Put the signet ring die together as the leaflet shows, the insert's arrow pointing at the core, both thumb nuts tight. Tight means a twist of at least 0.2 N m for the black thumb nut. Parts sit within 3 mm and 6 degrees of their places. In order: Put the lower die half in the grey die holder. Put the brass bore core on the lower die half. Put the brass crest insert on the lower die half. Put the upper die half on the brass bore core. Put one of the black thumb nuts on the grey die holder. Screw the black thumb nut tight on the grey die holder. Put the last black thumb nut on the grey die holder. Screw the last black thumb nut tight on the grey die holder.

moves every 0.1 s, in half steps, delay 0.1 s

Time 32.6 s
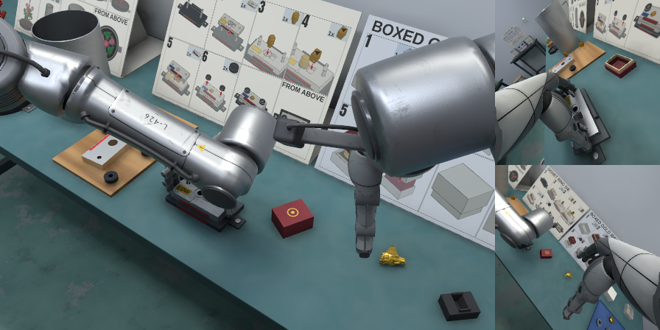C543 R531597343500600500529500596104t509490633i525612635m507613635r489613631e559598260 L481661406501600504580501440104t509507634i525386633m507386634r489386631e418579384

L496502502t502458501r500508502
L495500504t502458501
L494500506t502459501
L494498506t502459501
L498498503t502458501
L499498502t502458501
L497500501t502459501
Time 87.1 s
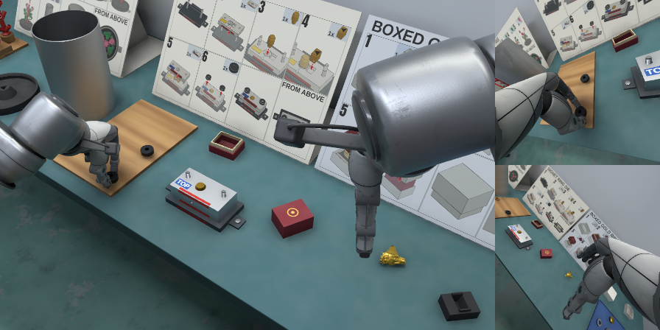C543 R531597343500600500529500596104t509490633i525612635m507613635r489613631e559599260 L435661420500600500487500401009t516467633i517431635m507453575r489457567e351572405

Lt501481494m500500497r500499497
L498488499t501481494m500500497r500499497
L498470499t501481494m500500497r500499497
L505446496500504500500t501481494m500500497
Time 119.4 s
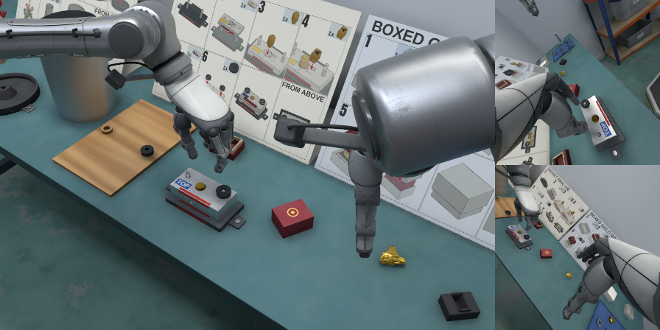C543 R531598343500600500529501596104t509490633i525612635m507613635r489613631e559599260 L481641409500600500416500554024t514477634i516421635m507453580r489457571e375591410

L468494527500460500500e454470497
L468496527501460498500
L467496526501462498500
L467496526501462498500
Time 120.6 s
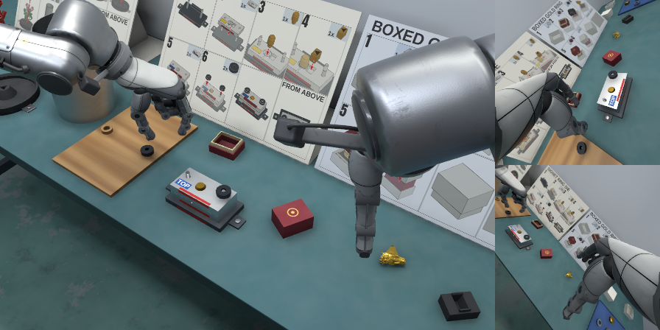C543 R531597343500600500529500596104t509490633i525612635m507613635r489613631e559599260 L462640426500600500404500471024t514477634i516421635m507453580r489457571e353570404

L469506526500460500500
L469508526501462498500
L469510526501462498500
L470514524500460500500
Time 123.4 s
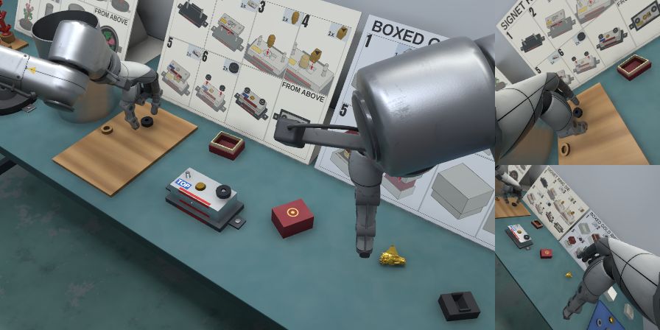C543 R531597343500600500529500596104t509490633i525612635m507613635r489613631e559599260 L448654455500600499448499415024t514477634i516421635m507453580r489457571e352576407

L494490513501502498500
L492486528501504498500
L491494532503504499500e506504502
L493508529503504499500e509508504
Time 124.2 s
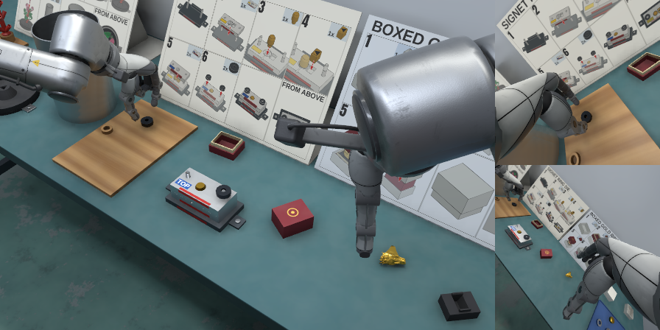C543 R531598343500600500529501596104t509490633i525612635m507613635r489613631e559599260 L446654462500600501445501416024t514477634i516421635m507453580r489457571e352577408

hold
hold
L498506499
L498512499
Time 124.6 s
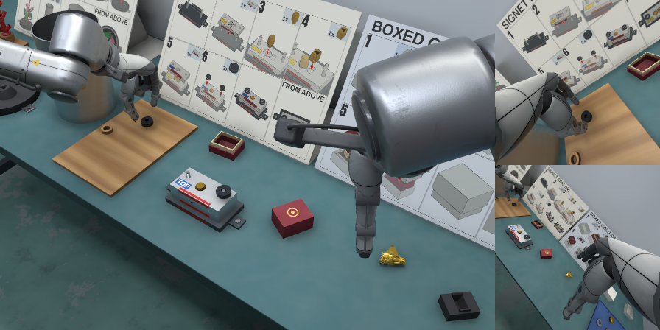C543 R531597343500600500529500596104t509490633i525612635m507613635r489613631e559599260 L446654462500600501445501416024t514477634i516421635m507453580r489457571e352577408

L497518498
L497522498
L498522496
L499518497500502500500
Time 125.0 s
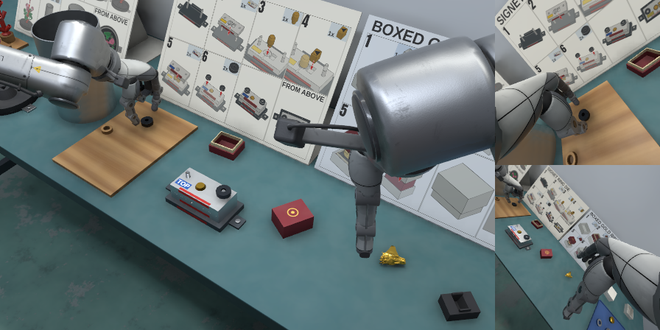C543 R531597343500600500529500596104t509490633i525612635m507613635r489613631e559599260 L446658462500600500445501416024t514477634i516421635m507453580r489457571e352580409

L498512499
L498508499
hold
hold
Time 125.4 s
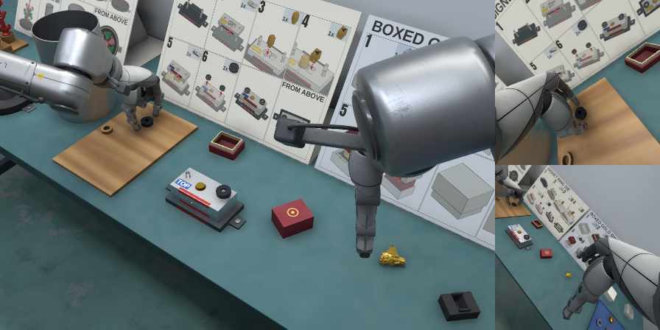C543 R531597343500600500529500596104t509490633i525612635m507613635r489613631e559599260 L446661462500600500445500417024t514477634i516421635m507453580r489457571e352582409

hold
Lt500497500i500504500
Lt501495500i500505500
Li500505500
Lt501496500i500505500
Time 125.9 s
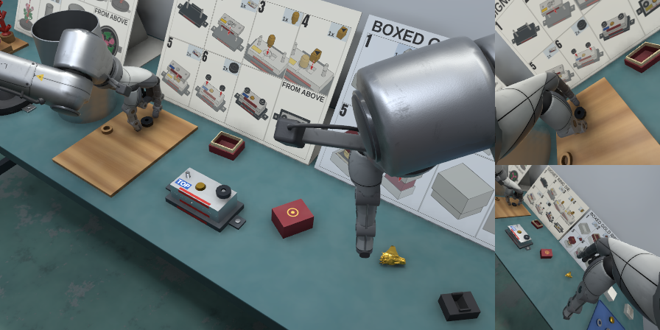C543 R531597343500600500529500596104t509490633i525612635m507613635r489613631e559599260 L447661462500600500445500417020t514475634i516424636m507453580r489457571e352582409

Lt500497500i500505500
Lt500497500i500505500
Lt500497500i500506500
Lt500496500i500506500
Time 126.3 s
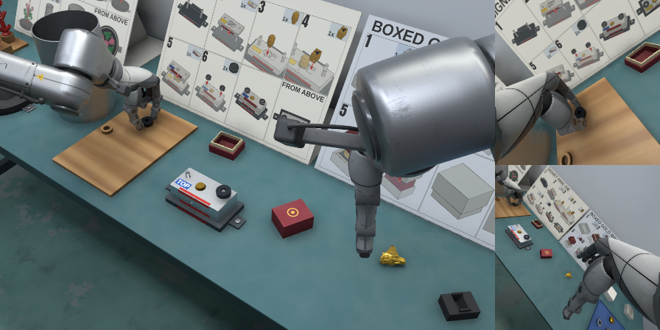C543 R531597343500600500529500596104t509490633i525612635m507613635r489613631e559599260 L446661462500600500445500417013t515471634i516429636m507453580r489457571e352582409

Li500504499
Lt501489497i502512496m500500497r500500498
Lt501481494i503519493r500500497
Lt502479493i504520493m500500496r500500497
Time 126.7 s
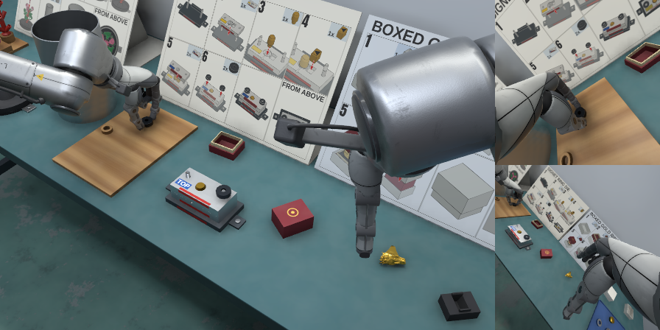C543 R531597343500600500529500596104t509490633i525612635m507613635r489613631e559599260 L447661462500600500445500417011t515470635i516431636m507453580r489457571e352582409

Lt502477493i504521493m500500497r500500497
Lt502478493m500500497r500500497
Lt502479493i502521492m500500497r500500497
Lt502479493m500500497r500499497
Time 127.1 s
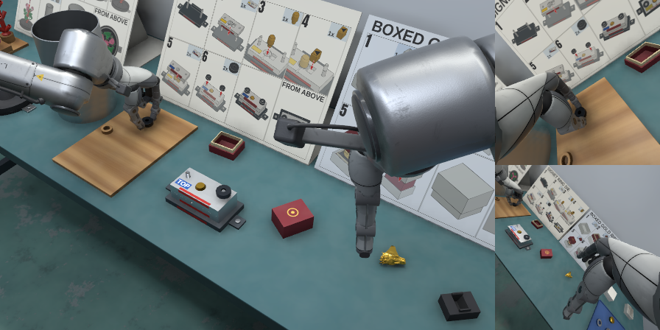C543 R531597343500600500529500596104t509490633i525612635m507613635r489613631e559599260 L446661462500600500445500417010t515468634i518432636m507453576r489457567e352582409

Lt502479493m500500497r500499497
L497488498t502479493m500500497r500499497
L497470498t502479493m500500497r500499497
L500448493t502478493m500500497
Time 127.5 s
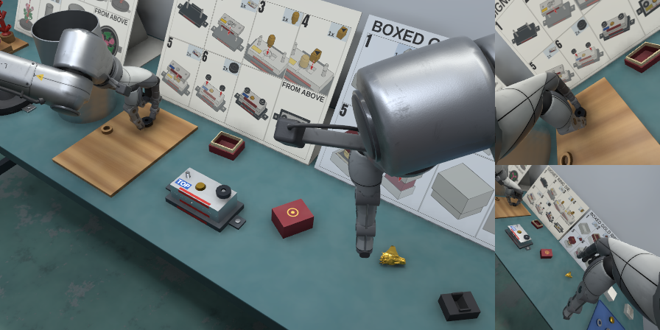C543 R531598343500600500529500596104t509490633i525612635m507613635r489613631e559599260 L446661462500600500445500417010t515469634i516432635m507453572r489456563e352582409

L507430481t502478493m500499497r500499499e509456482
L519426460t502478493r500498499
L531438437499502502500t502478493
L539458421t502478493
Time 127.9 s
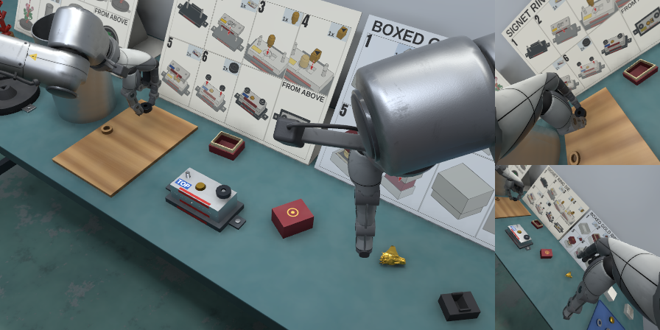C543 R531597343500600500529501596104t509490633i525612635m507613635r489613631e559599260 L449648458500600501445501417010t515469634i516433635m507452568r489454561e352573406

L543476414500502500500t502478493
L547488409500502500500t502478493e536476488
L549494408t502478493e544478488
L547498409500502500500t502478493e545484489
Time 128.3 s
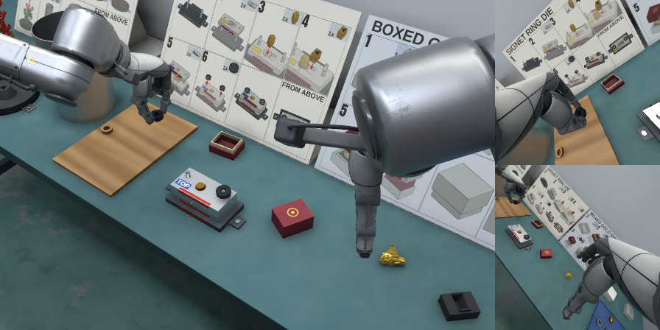C543 R531597343500600500529501596104t509490633i525612635m507613635r489613631e559599260 L457642443500600501444501417010t515469634i516433635m507452568r489453560e358567403

L547502409498504499500t502478493e548488488
L543506414t502478493
L538508422t502478493
L529516440500502500500t502478493
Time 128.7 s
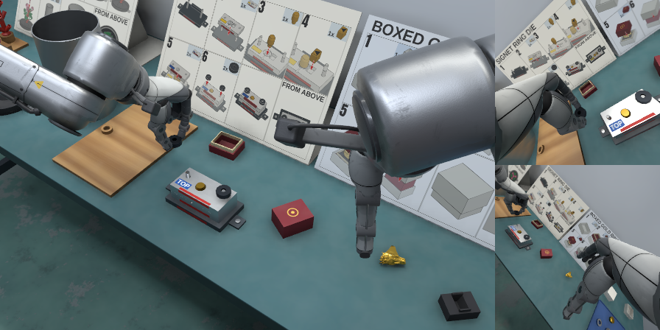C543 R531598343500600500529501596104t509490633i525612635m507613635r489613631e559599260 L468643422500600500442500419010t515469634i516433635m507452568r489453560e367564400

L517524463t502478493
L505522484t502478493
L499512494t502478493
Lt502478493
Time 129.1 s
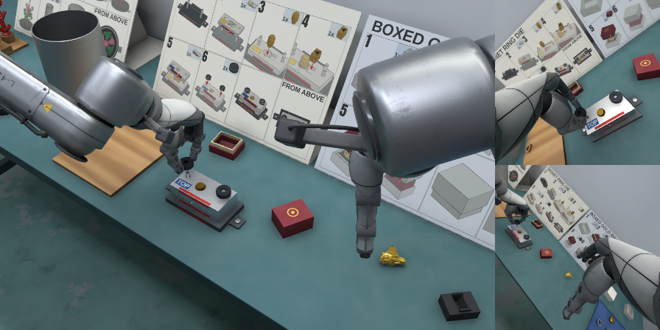C543 R531598343500600500529500596104t509490633i525612635m507613635r489613631e559599260 L473647413500600500441500419010t515469634i516433635m507452568r489453560e373565400

Lt502478493
Lt502478493
Lt502478493
L498500499t502478493
L498504499502502501500t502478493
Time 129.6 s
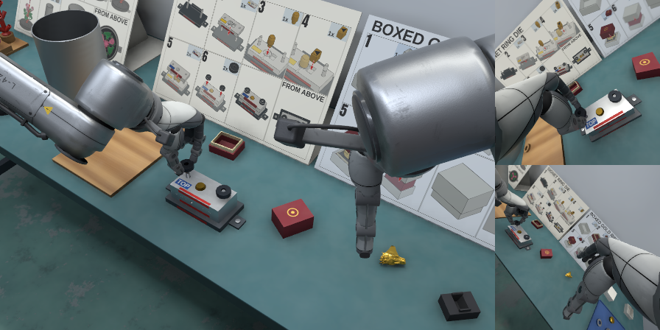C543 R531597343500600500529500596104t509490633i525612635m507613635r489613631e559599260 L473648413500600500441500419010t515469634i516433635m507452568r489453560e373566400

L498506499t502478493
L498506499t502478493
L498506499t502478493
L497508498t502478493
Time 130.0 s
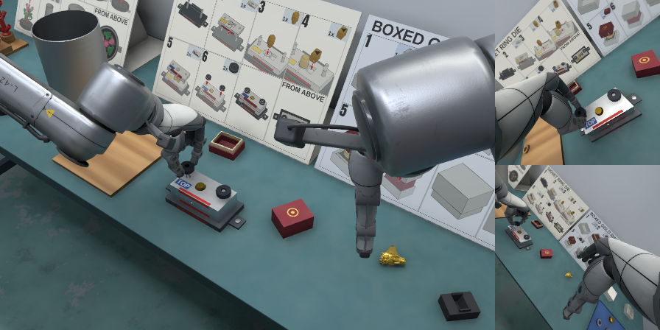C543 R531597343500600500529500596104t509490633i525612635m507613635r489613631e559599260 L473649413500600501441501420010t515469634i516433635m507452568r489453560e373567401

L497508498t502478493
L497506498t502478493
Lt502478493
Lt502478493
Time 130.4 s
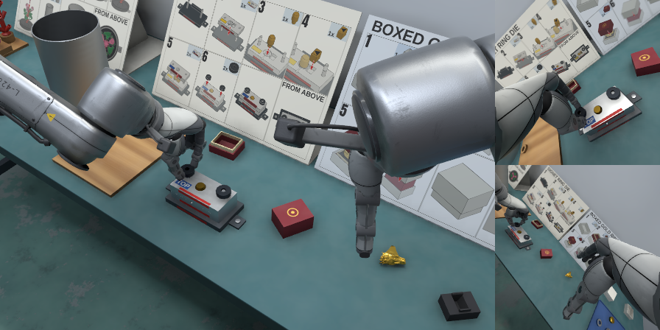C543 R531597343500600500529500596104t509490633i525612635m507613635r489613631e559599260 L473651413500600501441500420010t515469634i516432635m507452568r489453560e374568401

Lt502478493
Lt502478493
Lt501489497i502511497
Lt500499500i500501500
Lt500501500i500499500
hold
Lt500501500i500500499
Lt500501500i500500499
Lt500504500i500497500
Li500497500
Lt500502500i500497500m500500501
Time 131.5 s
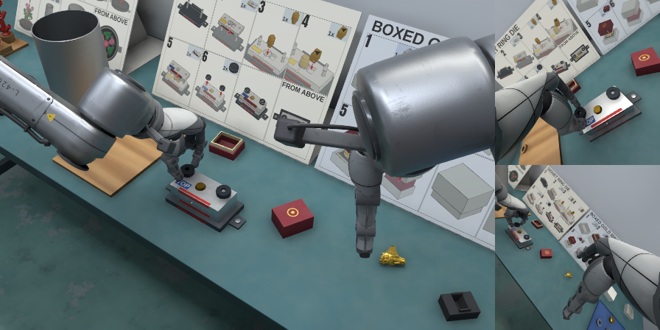C543 R531598343500600500529500596104t509490633i525612635m507613635r489613631e559599260 L473651413500600501441500420015t515472634i516429635m507452568r489453560e374568401

Lt500499500m500501506r500502505
Lt500499500
Lm500500506r500501506
Lm499499504r500501506
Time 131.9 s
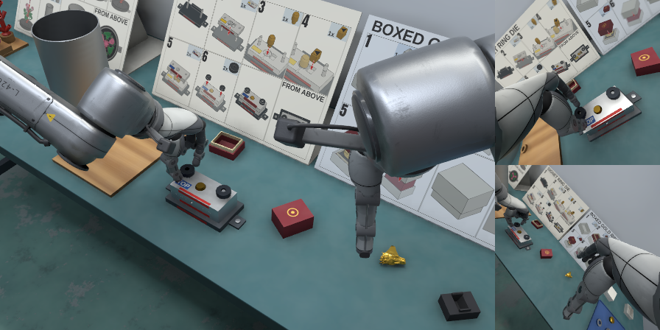C543 R531597343500600500529500596104t509490633i525612635m507613635r489613631e559599260 L473651413500600501441501420017t515473634i516426635m507453572r489455564e374568401

Lm499499504r500501505
Lr500502504
L490500505m500500502r500501502
L475502517498498499500m500500502e480500506
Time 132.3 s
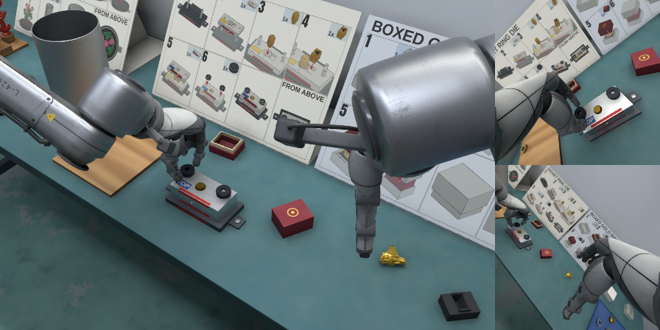C543 R531597343500600500529500596104t509490633i525612635m507613635r489613631e559599260 L473651413500600501441501420018t515473634i516425635m506452577r489456570e374568401

L463502510
L462498485m500500502
L479498470
L504496479m500501501
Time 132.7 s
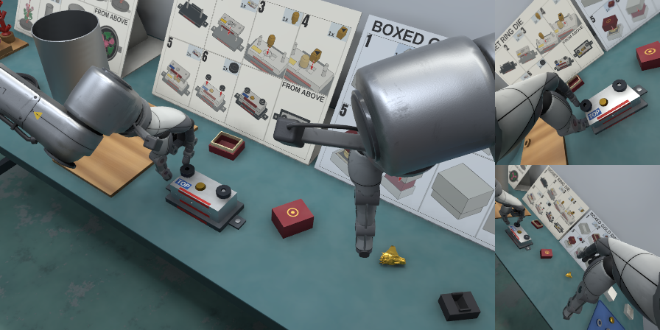C543 R531598343500600500529501596104t509490633i525612635m507613635r489613631e559599260 L467652414500600500441500419018t515473634i516425635m507452579r489457571e368567402

L522500484i500501500
L530500479i501503500
L530498472i502506500
L522498466i502511499
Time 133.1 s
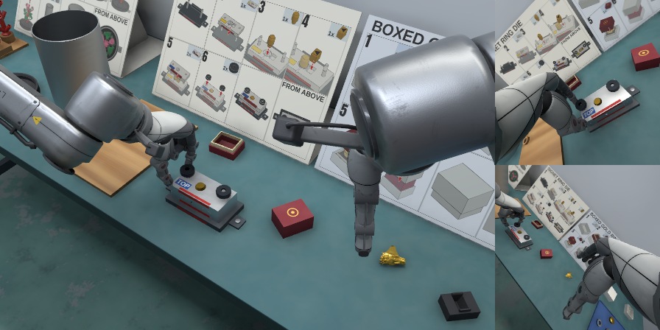C543 R531598343500600499529501596104t509490633i525612635m507613635r489613631e559599260 L469652411500600500442500419021t515473634i515418636m507453580r489457571e372567401

L525498490i502514498e528502494
L538498536i501514498e534512498
L533498557i500505499e525516502
L505500537i499498500e501510506
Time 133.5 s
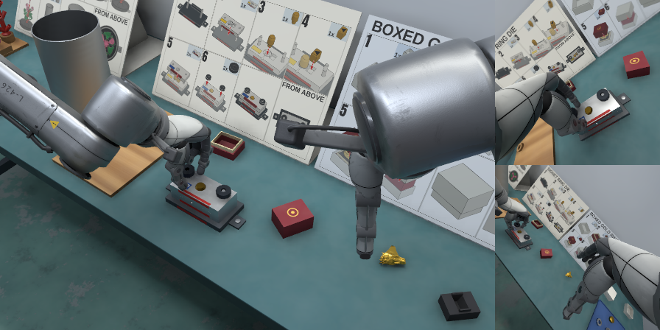C543 R531597342500600500529500596104t509490633i525612635m507613635r489613631e559599260 L477651410500600500441500419015t515473634i517429635m507453580r489457571e378568400

L479498518i499496501e481504507
L464498522t501494500i499496501e470504509
L463500531t502492499e470506509
L474500533501502498500t502487499i500499500e476506508
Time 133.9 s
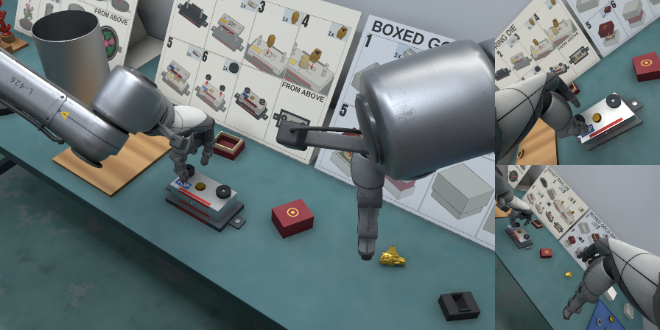C543 R532597342500600500529500596104t509490633i525612635m507613635r489613631e559598260 L476651415500600500442500419025t513482635i516427635m507453580r489457571e376569401

L473498504t502486498e476498504
L458498459t502488498e469488499
L461496442t501496499
L488496459t500503500
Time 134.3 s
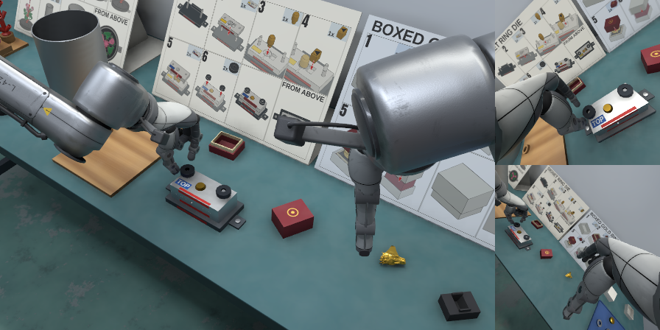C543 R531598343500600499529501596104t509490633i525612635m507613635r489613631e559599260 L470652418501600500441500419014t515470634i516426636m507453580r489457571e369568402

L516500479t499505501
L530500479i501505499
L530498472i502507499
L522498466t500501500i502511499
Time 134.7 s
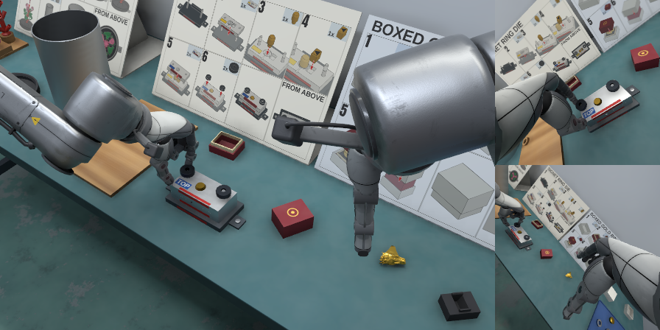C543 R531597343500600500529501596104t509490633i525612635m507613635r489613631e559599260 L469651411501600501442501419019t515471634i515419636m507453580r489457571e371567401

L524498492i502514498
L538498536i502514498e537514498
L534500555i500506499
L506500535i499498500
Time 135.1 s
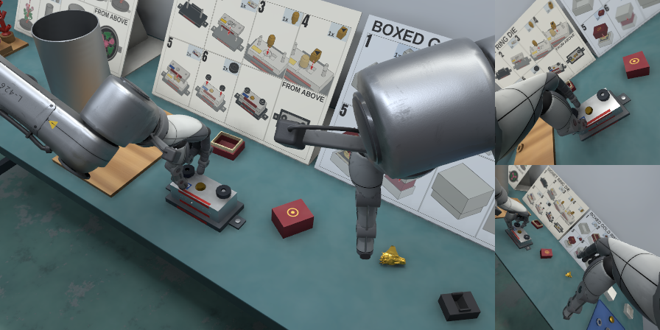C543 R531597342500600500529500596104t509490633i525612635m507613635r489613631e559599260 L476651410500600500441500419015t515472634i517429635m507453580r489457571e377568401

L478498519i499495501
L464498522
L463500531t501493500
L474500533t502488499
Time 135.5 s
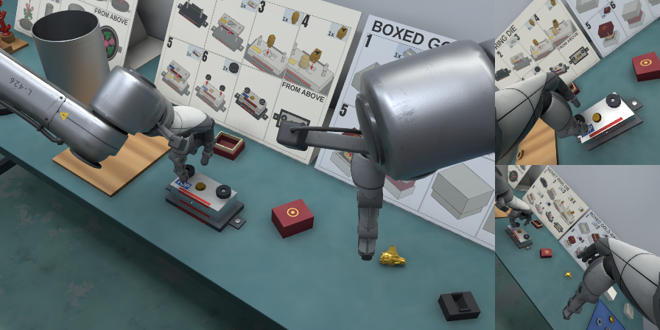C543 R532597342499600500529500596104t509490633i525612635m507613635r489613631e559598260 L476651415500600500441500419025t513482635i517427635m507453580r489457571e375569402

L474498507t502487499
L458496459t502489498e472484496
L461496439t501496499
L488496459t500502500
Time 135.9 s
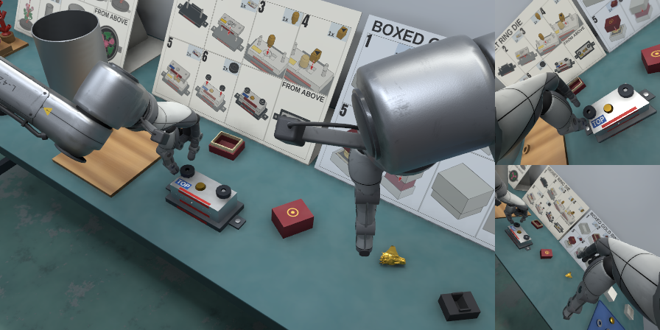C543 R532598343499600499529501596104t509490633i525612635m507613635r489613631e559599260 L469652416501600500441500419013t515469634i517426635m507453580r489457571e369568402

L516500482t499505501
L531502482
L531500470i502506499
L523498465i502510499
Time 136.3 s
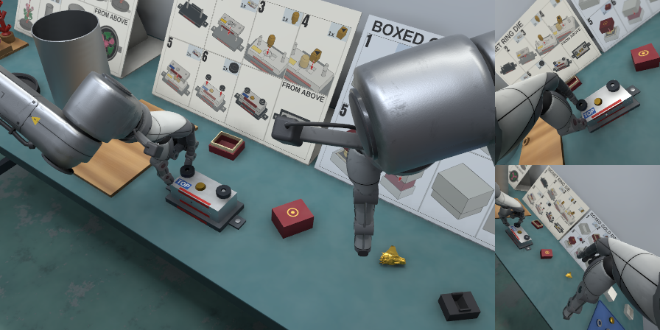C543 R531598343500600499529501596104t509490633i525612635m507613635r489613631e559599260 L469651411501600501442501419019t515472634i515419636m507453580r489457571e371567401

L524498489i502513499
L538498536i501513498e534512498
L534498558i500504499e529514499
L507500538i499498500
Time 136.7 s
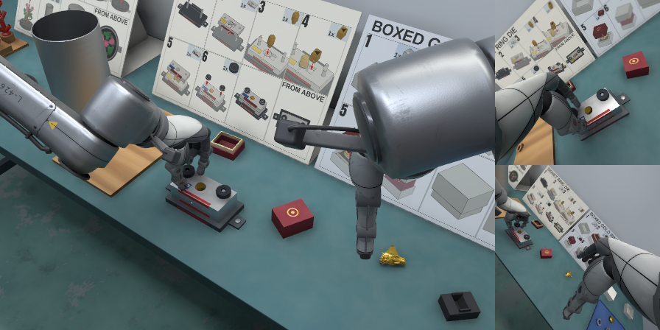C543 R531597342500600500529500596104t509490633i525612635m507613635r489613631e559599260 L476651410500600500441500419015t515473634i517429635m507453580r489457571e377568401

L478498519i499496501
L463498521t501494499
L465500525i500498500
L481500519t502487498
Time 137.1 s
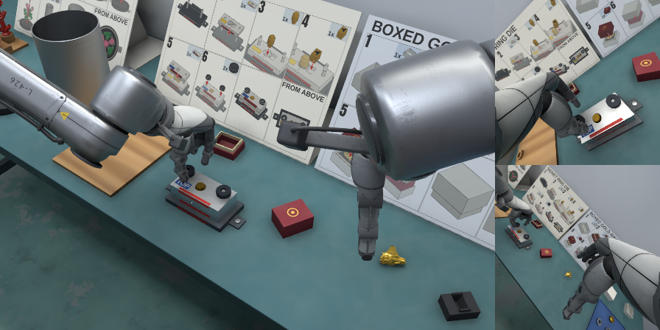C543 R532598342499600500529500596104t509490633i525612635m507613635r489613631e559598260 L477651414500600500441500419024t513481635i516427635m507453580r489457571e375569401

Lt503487498
Lt502487498
Lt502486498
L500496504t503485498
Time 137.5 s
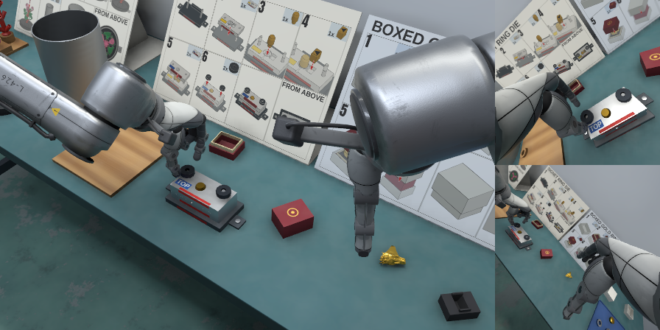C543 R531597343500600500529500596104t509490633i525612635m507613635r489613631e559599260 L473652418500600500441500419023t514479635i517426635m507453580r489457571e373569402

L494496513t503484497
L479496499t503484497
L459498460t503485497e471486498
L463496443
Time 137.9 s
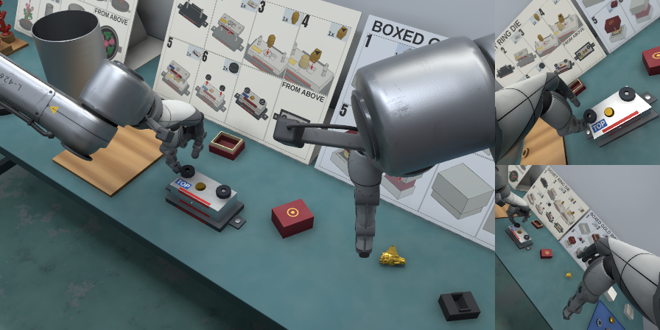C543 R531598343500600500529500596104t509490633i525612635m507613635r489613631e559599260 L471652419500600500441500419014t515470633i517426635m507453580r489457571e371569403

L488496459t499503501
L516498479t498509502
L530500479t498510502
L530500472t499507501i502507499
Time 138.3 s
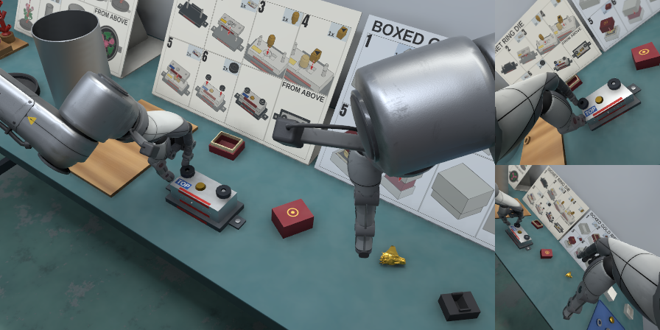C543 R531597343500600500529500596104t509490633i525612635m507613635r489613631e559599260 L468651411501600501441501419013t516466633i515420636m507453580r489457571e370567402

L522498466i502511499
L523498491i502513499
L538498536i501513498e536512499
L533498557i500504499e528514501
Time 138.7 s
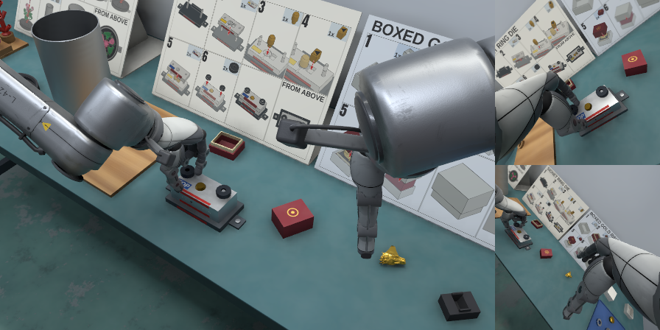C543 R532598342499600500529500596104t509490633i525612635m507613635r489613631e559599260 L473651407500600500441501419018t515472634i516422636m507453580r489457571e376567401

L507500538i499498500
L479498518i499495501
L464498522t501494500
L461500532t501492499
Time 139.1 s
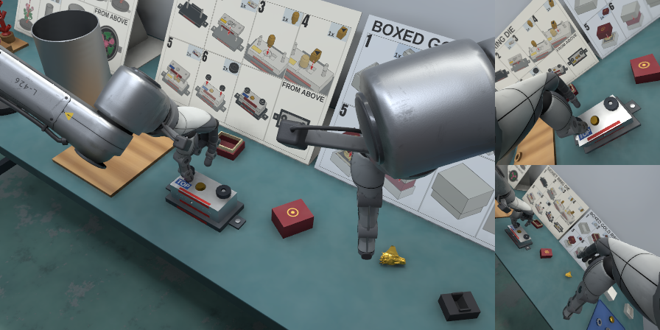C543 R532598342499600500529500596104t509490633i525612635m507613635r489613631e559599260 L478651414500600500441500419022t514479635i517428635m507453580r489457571e377569401

L471500534t502487499
L473498504t503486498
L459498457t502489499e472486496
L462496440t501497499
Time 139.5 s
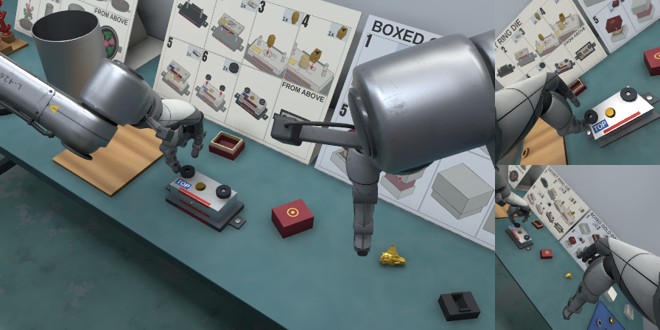C543 R531598343500600499529501596104t509490633i525612635m507613635r489613631e559599260 L471652419501600500441500419016t515472634i516426635m507453580r489457571e371569403

L488496459t500503500
L515498481t499505501
L529500481i501505500
L530500472i502507499
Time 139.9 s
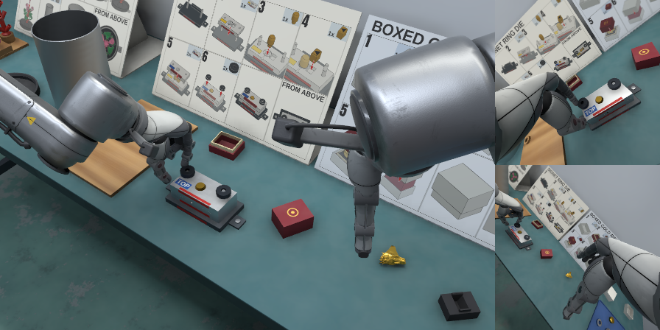C543 R531597343500600500529500596104t509490633i525612635m507613635r489613631e559599260 L468651411501600501441501419017t515470634i515420636m507453580r489457571e369567402

L524500466t500501500i502510499
L525498490i502514498
L538498536i501513498e536512499
L533498557i500504499
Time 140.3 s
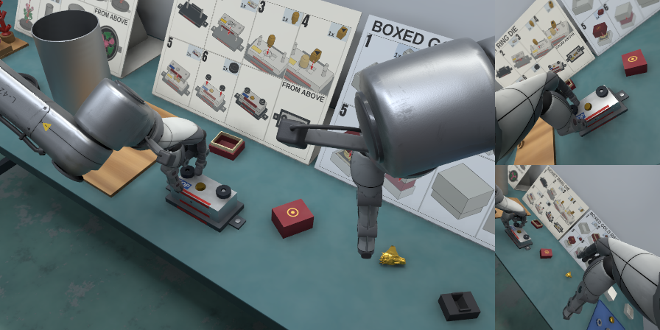C543 R532598342500600500529500596104t509490633i525612635m507613635r489613631e559599260 L474651407500600501441501419017t515473634i517426635m507453580r489457571e376567401

L505500537i499497500
L479498518i499496501
L464498522t501494500
L463500531t502492499
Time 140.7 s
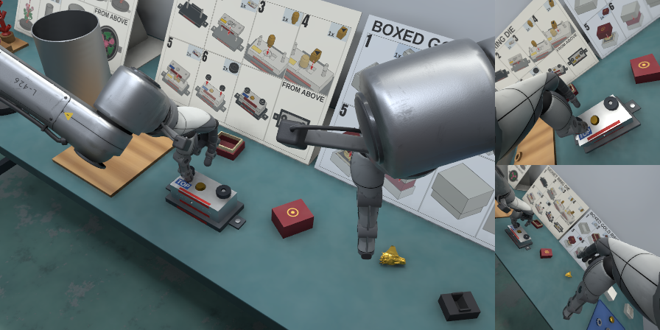C543 R532598342499600500529501596104t509490633i525612635m507613635r489613631e559599260 L478651414500600500441500419021t514478635i517428635m507453580r489457571e377569401

L473500535t502487498i500499500
L472498506t503486498
L459498457t502488498e472484496
L461496439t501497500
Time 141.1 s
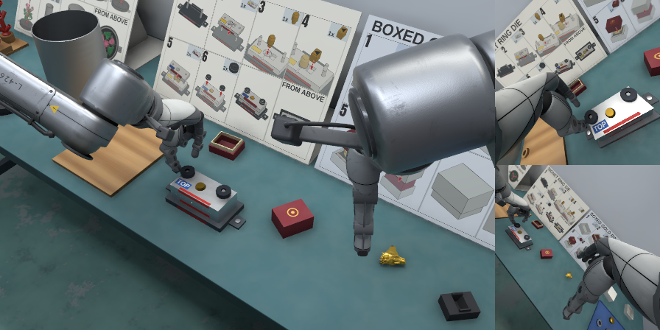C543 R531598343500600499529501596104t509490633i525612635m507613635r489613631e559599260 L471652419501600500441500419016t515472634i516426635m507453580r489457571e371569403

L488496459t500503501
L516500482t499505501
L531500482i501505499
L530498472i502507499
